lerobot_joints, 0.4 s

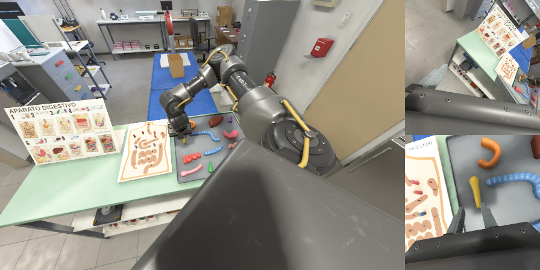R joints 95 43 -120 115 -71 -28 19, 506 -361 920, 29 -23 -93, -61 -79 0, 36. L joints 62 115 -43 143 -42 8 -44, 375 432 1214, 72 -30 -63, -13 -95 29, 110. Torso joints 795. Base. Head -50 49. Camera 100 -60 1489, 42 -51 -75, -77 -64 0
{"right_j1.pos": 95.2, "right_j2.pos": 43.0, "right_j3.pos": -119.7, "right_j4.pos": 114.7, "right_j5.pos": -71.3, "right_j6.pos": -27.8, "right_j7.pos": 19.0, "right_grip.pos": 33, "left_j1.pos": 61.5, "left_j2.pos": 115.1, "left_j3.pos": -43.3, "left_j4.pos": 143.0, "left_j5.pos": -42.4, "left_j6.pos": 7.6, "left_j7.pos": -43.8, "left_grip.pos": 100, "t1.pos": 795.4, "forward.pos": 0.0, "left.pos": 0.0, "turn_left.pos": 0.0, "pan.pos": -50.1, "tilt.pos": 48.6}

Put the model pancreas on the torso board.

{"right_j1.pos": 94.3, "right_j2.pos": 37.7, "right_j3.pos": -125.9, "right_j4.pos": 116.3, "right_j5.pos": -77.6, "right_j6.pos": -43.1, "right_j7.pos": 33.4, "right_grip.pos": 33, "left_j1.pos": 61.6, "left_j2.pos": 115.1, "left_j3.pos": -43.4, "left_j4.pos": 143.0, "left_j5.pos": -42.4, "left_j6.pos": 7.5, "left_j7.pos": -43.8, "left_grip.pos": 100, "t1.pos": 795.7, "forward.pos": 0.0, "left.pos": 0.0, "turn_left.pos": 0.0, "pan.pos": -50.1, "tilt.pos": 48.6}
